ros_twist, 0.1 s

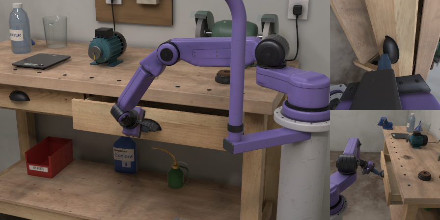R 595 218 767, 59 -59 -55, 39 -39 83, 0. Camera -1015 836 1436, 87 -38 -33, -40 -92 -1

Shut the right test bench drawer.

twist: {linear: {x: 0.147, y: -0.148, z: -0.004}, angular: {x: -0.14, y: -0.18, z: -0.01}}
gripper: {position: 0.002}
